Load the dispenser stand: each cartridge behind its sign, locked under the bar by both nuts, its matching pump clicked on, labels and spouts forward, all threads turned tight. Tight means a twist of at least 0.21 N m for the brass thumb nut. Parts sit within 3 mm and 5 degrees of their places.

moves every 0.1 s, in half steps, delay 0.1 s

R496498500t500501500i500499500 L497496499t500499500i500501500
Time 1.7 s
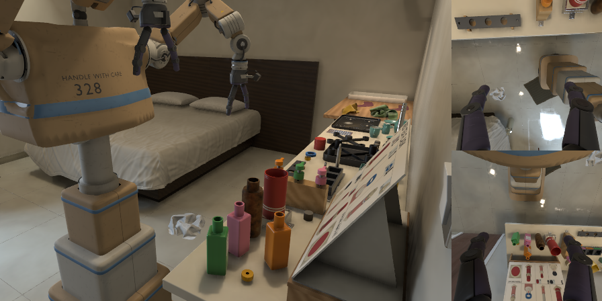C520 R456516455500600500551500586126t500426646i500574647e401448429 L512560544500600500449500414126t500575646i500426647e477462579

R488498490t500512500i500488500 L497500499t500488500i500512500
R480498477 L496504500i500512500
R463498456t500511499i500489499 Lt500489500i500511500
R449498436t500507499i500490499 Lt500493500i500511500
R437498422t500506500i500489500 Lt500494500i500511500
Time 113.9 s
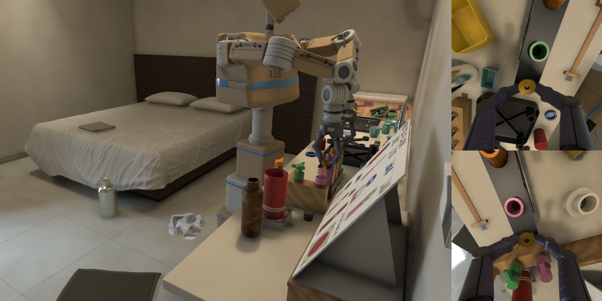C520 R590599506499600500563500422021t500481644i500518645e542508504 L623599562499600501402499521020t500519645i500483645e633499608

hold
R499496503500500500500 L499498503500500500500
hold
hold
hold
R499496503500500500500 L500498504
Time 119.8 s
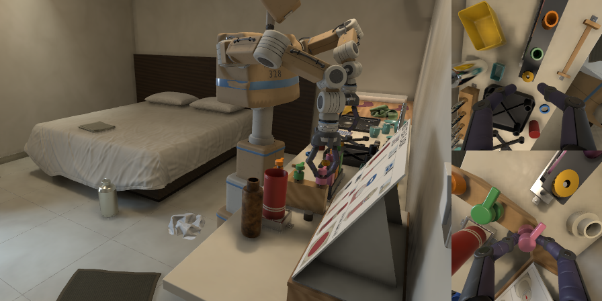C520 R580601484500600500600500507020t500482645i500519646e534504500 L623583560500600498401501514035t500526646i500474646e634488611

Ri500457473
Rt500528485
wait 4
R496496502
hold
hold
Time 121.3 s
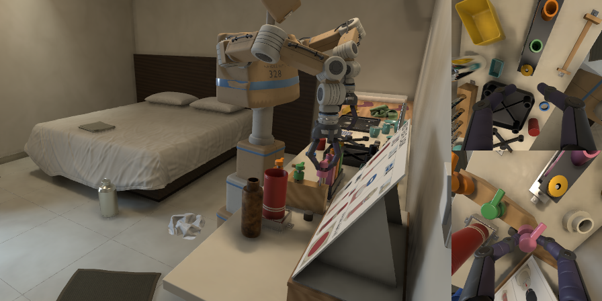C520 R580592484502600500600498507019t500484645i500519646e531499500 L623583566501600499401501513035t500526646i500474646e637487614

R497374508500472504500e511426528 L500498531
R503376516500442504500e516424537 L499498516
R513388531502414504500
R527410556503396501500i500455470
R538440577502392499500
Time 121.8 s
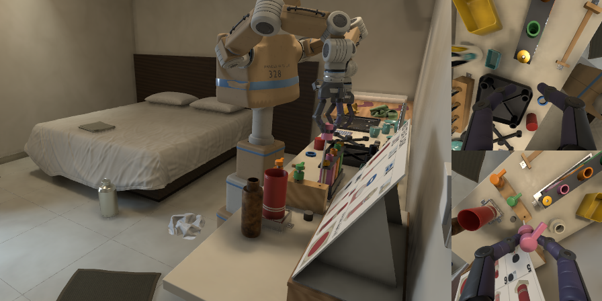C520 R581561486500600500589499546018t500485644i500519647e531478506 L623583573500600499401500513035t500526646i500474646e641486618

R545470592502392499500
R546490598504394498500
R547506601504402498500e544488541
R545516592504420498500e543496537
R529526564502452499500
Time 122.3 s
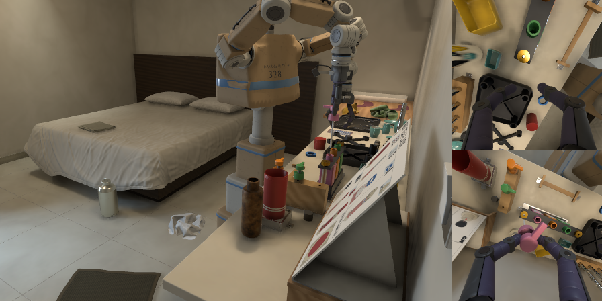C520 R593553509500600503513497599018t500485644i500519647e539470517 L623583573500600500401500513035t500526646i500474646e641486618

R513532531
R503522510
R496510502
hold
Rt500525487i500455469
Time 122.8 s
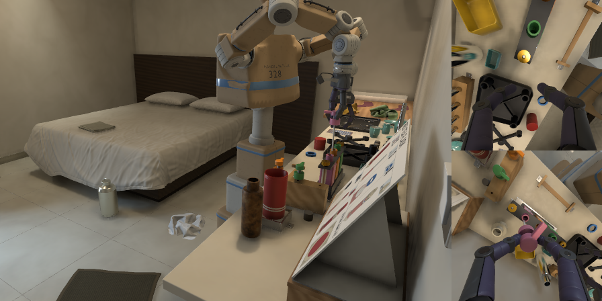C520 R597560518500600504492496600018t500485644i500519647e543472519 L623583573500600500401500513035t500526646i500474646e641486618

hold
hold
R501508502504502500500
R500520500510502502500
R498528501508502503500
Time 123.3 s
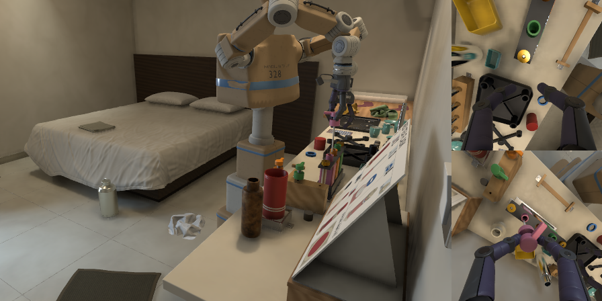C520 R597561518500600506493494600018t500485644i500519647e543473518 L623583573500600500401500513035t500526646i500474646e641486618

R499530503
R500536504
R497542504
R497546504
R499544503
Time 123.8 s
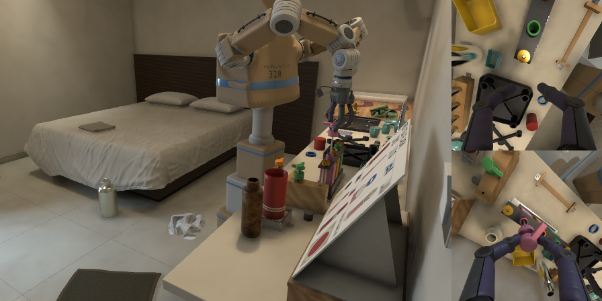C520 R597572518498600509494491599018t500485644i500519647e546480516 L623583573500600500401500513035t500526646i500474646e641486618

R499536503
R498524501
R497518504
R497520504t500524488
R499524503
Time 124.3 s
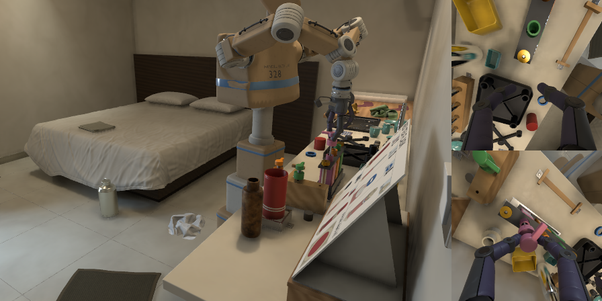C520 R597580518498600508494492599018t500485644i500519647e547485514 L623583573500600500401500513035t500526646i500474646e641486618

R499522503e505526493
R496530502t500527486i500456472
R496532502
R496528502
R496524502
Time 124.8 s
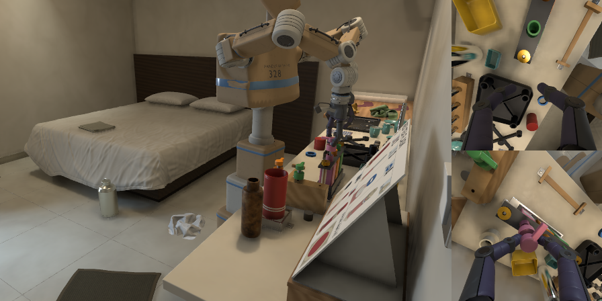C520 R598585518498600509494491599018t500485644i500520647e548489513 L623583573500600500401500513035t500526646i500474646e641486618

hold
hold
hold
R496508502
R496512502499498498500
R495514503
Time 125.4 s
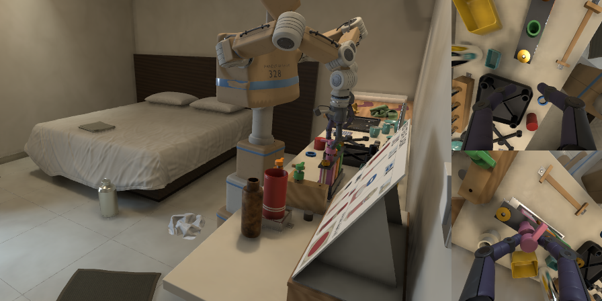C520 R598587518499600508493491599018t500485644i500520647e549491512 L623583573500600500401500513035t500526646i500474646e641486618

R495516503500498500500
R496516502
R498518501
R496518502
R496516502
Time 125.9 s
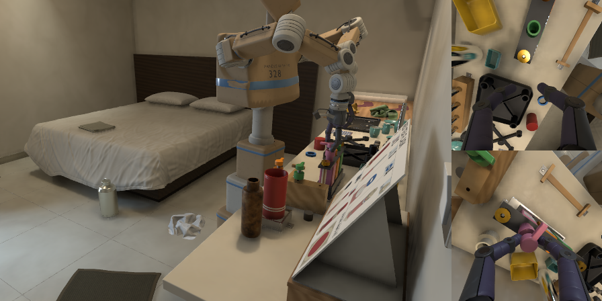C520 R597590518499600509492491599018t500485644i500520647e549493512 L623583573500600500401500513035t500526646i500474646e641486618

R496516502
R496518502
R496518502
R496518502
R497514504
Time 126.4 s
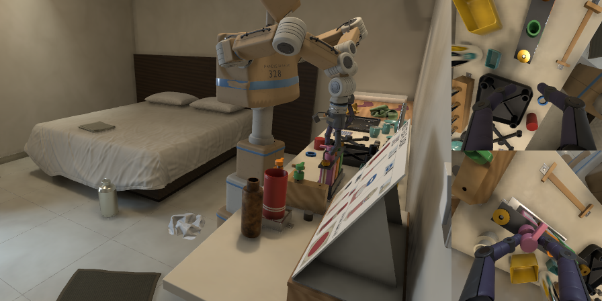C520 R597593518499600509492491599018t500485644i500520647e549495512 L623583573500600500401500513035t500526646i500474646e641486618

R497512504
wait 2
R496502502
R496494502
R497492504
hold
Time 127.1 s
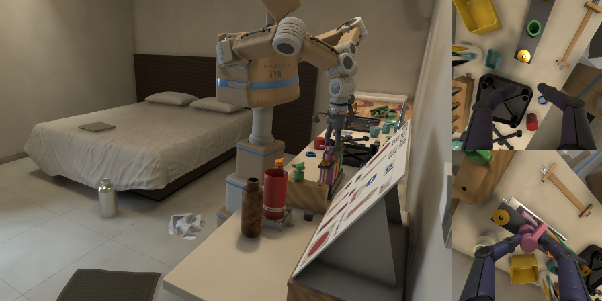C520 R597593517499600509492491599018t500485644i500520647e549495512 L623583573500600500401500513035t500526646i500474646e641486618

hold
hold
hold
R499496503
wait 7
Rt500525487i500457474
Rt500513495i500477491
Rt500499500i500501500
Rt500497500i500502500
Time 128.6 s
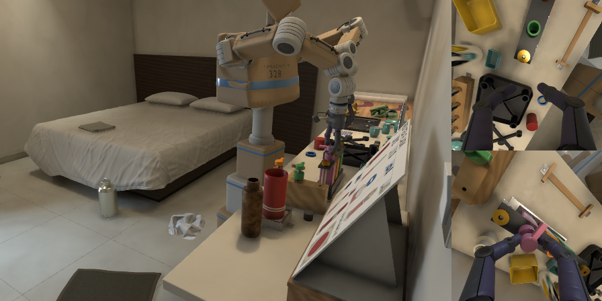C520 R597593518499600509492491599018t500485644i500520647e549495512 L623583573500600500401500513035t500526646i500474646e641486618

Rt500495500i500505500
Rt500489500i500510499
Rt500487501
Rt500491501i500506499
Rt500496501i500502500
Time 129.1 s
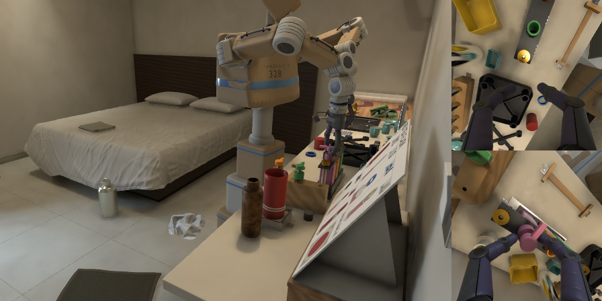C520 R597592518499600508492491599038t500474645i500528647e549495512 L623583573500600500401500513035t500526646i500474646e641486618

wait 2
Ri500499500
hold
R502496504
R509492505
R511480504
R504464503i500499500
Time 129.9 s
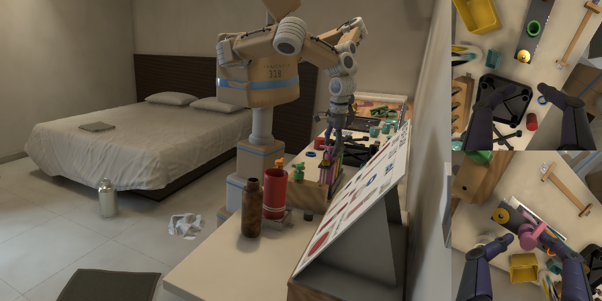C520 R598592518499600509492491599043t500470646i500530647e550495512 L623583573500600500401500513035t500526646i500474646e641486618

R481448498500496500500t500503500i500494499
R453436490499492498500t500514497i500478494
R423448480497486499500t500507499i500489498
R400472473496482500500t500498501i500505501
R385490469496478500500i500512503
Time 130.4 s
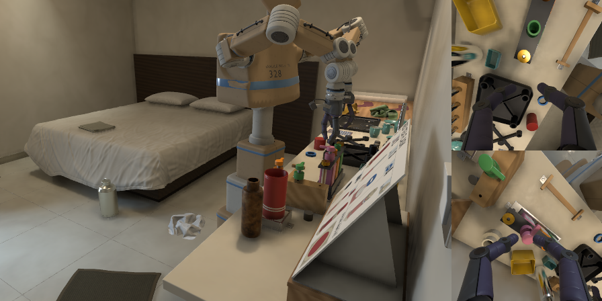C520 R590580515500600507486493599020t500479644i500515643e540485508 L623583573500600500401500513035t500526646i500474646e641486618

R383496470495476498500e397498457
R383498470495476498500e393518459
R385500469494476501500e393522468
R400516473494480501500
R419540480496484502500
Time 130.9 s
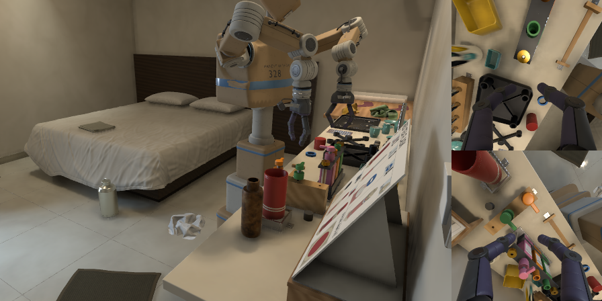C520 R560579506501600502466498594038t500472646i500527646e512486497 L623583573500600500401500513035t500526646i500474646e641486618

R447548488498490501500
R476542496e488540490 L502498504
R494528501e501530493
R499512503e505514497
R500502504498500501500e508508498
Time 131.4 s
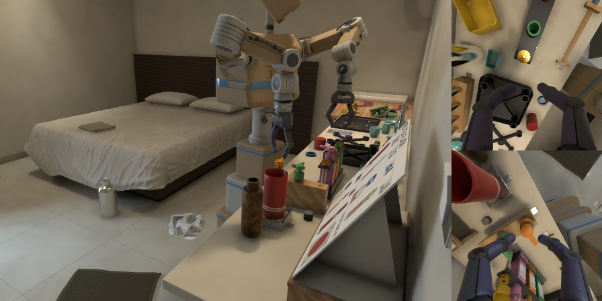C520 R548590502500600501459500591038t500472646i500527646e501494494 L623583573500600500401500513035t500526646i500474646e641486618

Re506504499
hold
hold
hold
hold
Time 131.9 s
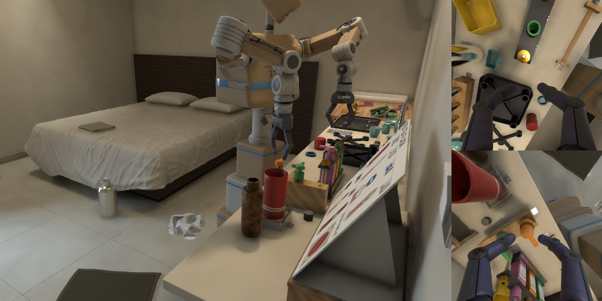C520 R548591503500600500459500591038t500472646i500527646e502495494 L623583573500600500401500513035t500526646i500474646e641486618

hold
R502498504
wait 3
R499510503
R499526503
R499534503
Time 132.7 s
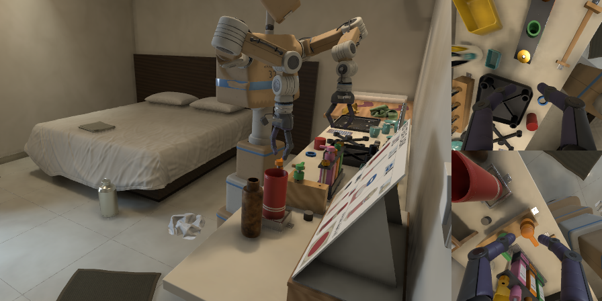C520 R548592503500600500459500591038t500472646i500527646e502496494 L623583573500600500401500513035t500526646i500474646e641486618

R500532504e504534494
R497528504
R497522504
R500510504
hold
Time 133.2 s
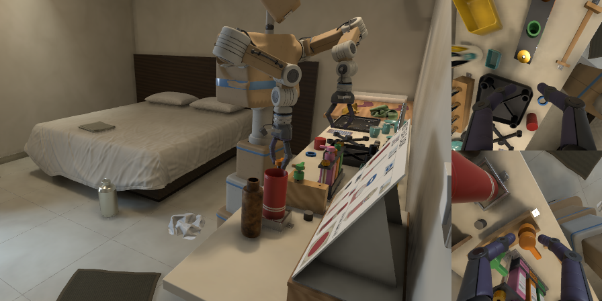C520 R548600503500600500459500591038t500472646i500527646e503502493 L623583573500600500401500513035t500526646i500474646e641486618

hold
Rt500506500i500495500
R499496503500502500500t500512500i500489500
Rt500512500i500489500
Rt500505500i500489500
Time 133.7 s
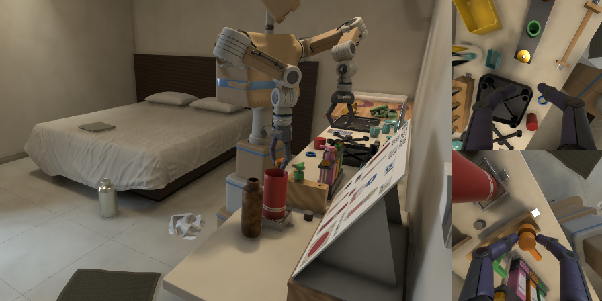C520 R548601503500600500459500591025t500480646i500521647e503503493 L623583573500600500401500513035t500526646i500474646e641486618

Rt500505498i500492497
Rt500517492i500475488
Rt500528485i500462477
Rt500530483i500458473
Rt500530483i500456472
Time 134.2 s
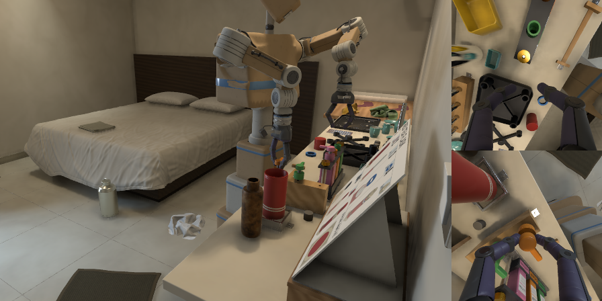C520 R548601503500600501459499591019t500483645i500519647e503503493 L623583573500600500401500513035t500526646i500474646e641486618

Rt500529484
hold
hold
R503476501 L501498524
R503452501 L504498549
R501420502 L507496573
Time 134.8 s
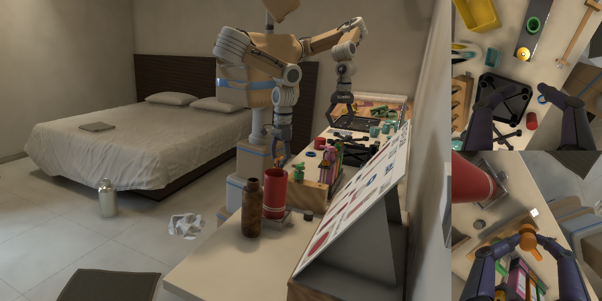C520 R548598503499600502459498591019t500484645i500519647e503502493 L623583575500600500401500513035t500526646i500474646e642486619

R501394502497498499500 L509496582503500501500
R503378501497494499500e482424518 L507498568
R503374501497486499500e489408528 L502498546
R512376505496466500500e498408532 L500498522500500500500
R526382516498448501500t500526486i500454469e518408540 L500498509
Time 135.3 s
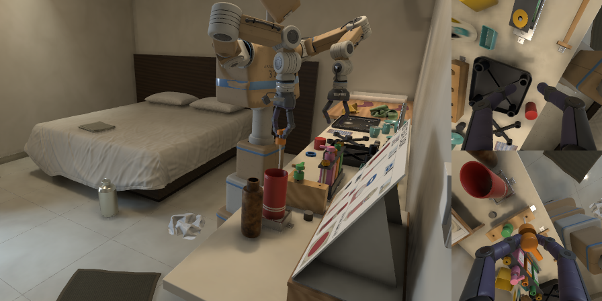C520 R549570503500600501452500588018t500486644i500520647e498486497 L625583591500600500401500513035t500526646i500474646e650484629

R556406533498436501500e553420541
R585432545498426501500e584438539
R603464556499420503500
R607486559501418502500
R609496560501420502500
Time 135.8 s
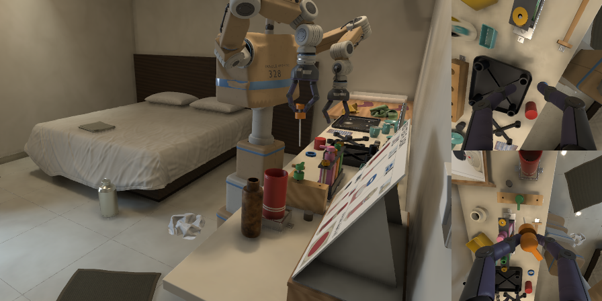C520 R568553513499600499409499542018t500485644i500520647e513468507 L625583592500600500401500513035t500526646i500474646e651484629

R609498560500420500500
R607498559500424500500
R607500559503430501500
R600508554503442501500
R586518545502454499500
